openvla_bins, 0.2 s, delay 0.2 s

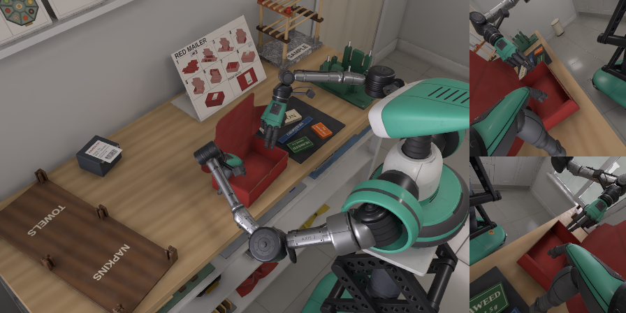R 153 -76 1773, 3 65 76, -45 69 -57, 96, tips 15 -12 123, 24 105 124, 7 106 125, -10 40 67, -21 39 60. L -11 85 1616, -3 73 69, -63 52 -58, 96, tips 15 12 123, 24 -106 124, 6 -106 125, -10 -41 67, -21 -39 60. Base. Camera 1330, 0 -70 -71

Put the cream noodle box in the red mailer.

138 121 134 128 147 148 217 128 128 128 128 128 128 128 125 128 128 128 128 128 128 128 126 126 120 129 109 108 197 127 122 128 128 133 128 128 133 128 128 128 128 128 128 128 128 128 128
